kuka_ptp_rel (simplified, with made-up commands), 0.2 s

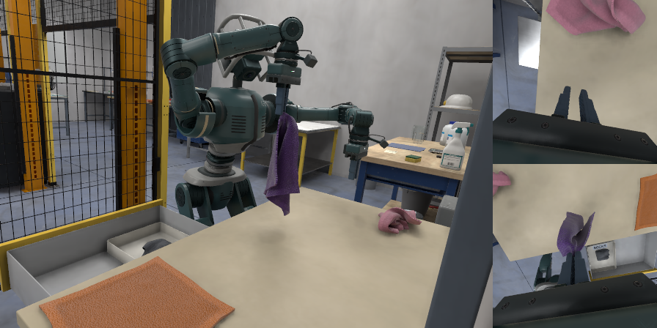R joints 128 36 -95 90 -59 107 -135, 427 -165 516, 0 0 -100, 21 -98 0, 3. L joints 97 48 -94 101 -85 91 -115, 469 219 289, 0 1 -100, 21 -98 -1, 18. Torso joints 376. Base. Camera 1024 -820 568, -72 65 -24, 66 75 8

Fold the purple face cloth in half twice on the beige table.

R: PTP_REL {A1 -0.06, A2 -0.31, A3 0.14, A4 0.01, A5 0.09, A6 -0.09, A7 0.06}
R: GRIP(0.0)
L: PTP_REL {A1 -0.09, A2 0.05, A3 0.08, A4 -0.37, A5 0.29, A6 0.00, A7 -0.16}
